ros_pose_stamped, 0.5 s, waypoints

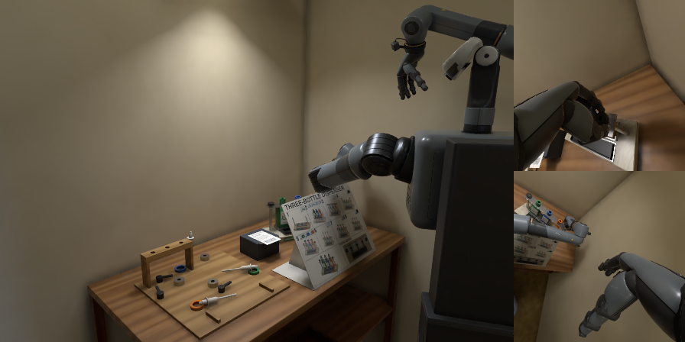R 387 117 641, -7 -39 -92, 89 39 -23, 96, tips 17 -13 122, 29 106 123, 6 107 125, -18 107 121. L 652 435 185, 0 1 -100, -20 -98 -1, 22, tips 17 -29 123, 25 -68 124, 6 -67 124, -13 -42 57. Base. Camera -967 267 653, 93 29 -23, 29 -96 -1
right_pose: {position: {x: 0.3865, y: 0.1167, z: 0.6406}, orientation: {x: 0.519, y: 0.830, z: -0.188, w: 0.078}}
right_gripper: {position: 0.0960}
right_thumb: {thumb_x: 0.0168, thumb_y: -0.0128, thumb_z: 0.1219}
right_index: {index_x: 0.0291, index_y: 0.1060, index_z: 0.1235}
right_middle: {middle_x: 0.0056, middle_y: 0.1070, middle_z: 0.1246}
right_ring: {ring_x: -0.0180, ring_y: 0.1068, ring_z: 0.1211}
left_pose: {position: {x: 0.6523, y: 0.4346, z: 0.1848}, orientation: {x: -0.995, y: 0.100, z: 0.003, w: 0.006}}
left_gripper: {position: 0.0220}
left_thumb: {thumb_x: 0.0169, thumb_y: -0.0290, thumb_z: 0.1229}
left_index: {index_x: 0.0254, index_y: -0.0680, index_z: 0.1243}
left_middle: {middle_x: 0.0056, middle_y: -0.0669, middle_z: 0.1241}
left_ring: {ring_x: -0.0135, ring_y: -0.0421, ring_z: 0.0569}
base: {forward: 0.0000, left: 0.0000, turn_left: 0.000}

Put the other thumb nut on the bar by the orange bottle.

right_pose: {position: {x: 0.3869, y: 0.1165, z: 0.6405}, orientation: {x: 0.519, y: 0.830, z: -0.188, w: 0.078}}
right_thumb: {thumb_x: 0.0168, thumb_y: -0.0127, thumb_z: 0.1219}
right_index: {index_x: 0.0291, index_y: 0.1059, index_z: 0.1235}
left_pose: {position: {x: 0.6532, y: 0.4354, z: 0.1741}, orientation: {x: -0.995, y: 0.100, z: 0.002, w: 0.006}}
left_gripper: {position: 0.0071}
left_thumb: {thumb_x: 0.0181, thumb_y: -0.0391, thumb_z: 0.1202}
left_index: {index_x: 0.0245, index_y: -0.0615, index_z: 0.1228}
left_middle: {middle_x: 0.0056, middle_y: -0.0619, middle_z: 0.1219}
left_ring: {ring_x: -0.0132, ring_y: -0.0413, ring_z: 0.0574}
base: {forward: 0.0000, left: 0.0000, turn_left: -0.001}
